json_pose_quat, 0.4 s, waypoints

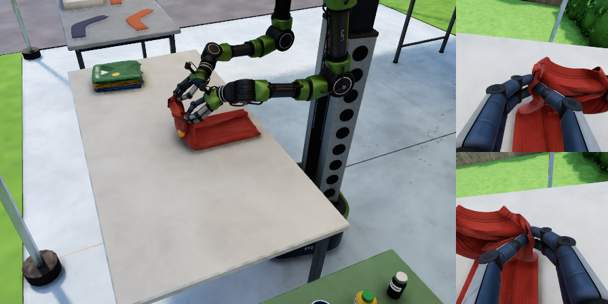R 577 9 134, 81 26 -53, 28 -96 -5, 0, tips 0 -12 145, 12 4 147, -12 5 147. L 555 175 146, 84 6 -53, 11 -99 6, 0, tips 0 9 145, 12 -6 147, -12 -5 147. Base. Camera 648 1352 912, -16 -77 -62, -98 20 0
{"right": {"position": [0.577, 0.009, 0.134], "rotation": [0.090, -0.868, -0.109, -0.477], "gripper": 0.000, "thumb": [0.000, -0.012, 0.145], "index": [0.012, 0.004, 0.147], "middle": [-0.012, 0.005, 0.147]}, "left": {"position": [0.555, 0.175, 0.146], "rotation": [0.001, -0.873, -0.060, -0.484], "gripper": 0.000, "thumb": [0.000, 0.009, 0.145], "index": [0.012, -0.006, 0.147], "middle": [-0.012, -0.005, 0.147]}, "base": [0.000, 0.000, 0.000]}

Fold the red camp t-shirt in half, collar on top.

{"right": {"position": [0.576, 0.008, 0.134], "rotation": [0.091, -0.869, -0.109, -0.475], "thumb": [0.000, 0.019, 0.127], "index": [0.012, -0.021, 0.132], "middle": [-0.012, -0.020, 0.132]}, "left": {"rotation": [0.002, -0.873, -0.060, -0.485], "thumb": [0.000, -0.022, 0.126], "index": [0.012, 0.019, 0.133], "middle": [-0.012, 0.020, 0.132]}, "base": [-0.103, -0.020, 0.002]}
